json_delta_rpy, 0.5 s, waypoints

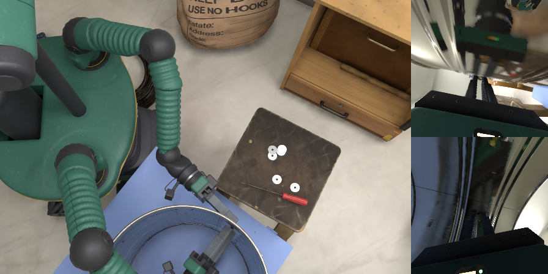R 472 -404 802, 65 76 0, -34 30 89, 15. L 486 -371 802, 66 -75 -1, 2 3 -100, 13. Base. Camera 403 -496 2012, 2 29 -96, 100 -5 0

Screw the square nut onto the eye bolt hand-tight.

{"right": {"position": {"x": -0.1, "y": 0.1, "z": 0.2}, "rotation": {"roll": 55.1, "pitch": 44.1, "yaw": 23.6}, "grip": 0.00}, "left": {"position": {"x": -0.3, "y": -0.3, "z": -0.1}, "rotation": {"roll": 0.1, "pitch": -0.1, "yaw": -0.1}, "grip": 0.00}, "base": {"forward": 0.0, "left": 0.1, "turn_left": 0.0}}
